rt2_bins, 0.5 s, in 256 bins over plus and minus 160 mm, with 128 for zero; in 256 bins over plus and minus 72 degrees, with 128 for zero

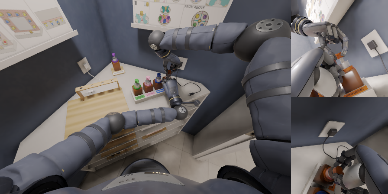R 617 -168 1018, 0 0 -100, 28 -96 0, 12, tips 15 35 124, 25 61 125, 5 62 125, -10 42 56, -22 42 51. L 579 -168 965, 87 6 -49, -47 -16 -87, 0, tips 21 -44 80, 17 -49 125, 6 -44 74, -10 -41 66, -22 -39 60. Camera 123 -4 1394, 62 -3 -78, -4 -100 0

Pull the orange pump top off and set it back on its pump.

0 128 128 130 128 128 128 255 128 128 128 128 128 128 128 128 128 128 128 128 128 128 128 128 128 128 128 128 128 255 128 128 128 129 129 128 128 128 128 128 128 128 128 128 128
